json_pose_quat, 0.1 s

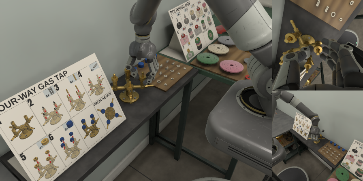R 545 -60 113, 0 0 -100, -91 -41 0, 28, tips 0 -25 176, 30 20 178, 0 26 178, -30 20 178. Base. Camera 8 666 727, 49 -62 -61, -79 -62 0
{"arm": {"position": [0.545, -0.060, 0.113], "rotation": [0.002, 0.840, -0.543, 0.000], "gripper": 0.028, "thumb": [0.000, -0.025, 0.176], "index": [0.030, 0.020, 0.178], "middle": [0.000, 0.026, 0.178], "ring": [-0.030, 0.020, 0.178]}, "base": [0.000, 0.000, 0.000]}

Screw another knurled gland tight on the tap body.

{"arm": {"position": [0.546, -0.060, 0.113], "thumb": [0.000, -0.026, 0.176], "index": [0.030, 0.015, 0.178], "ring": [-0.030, 0.015, 0.178]}}
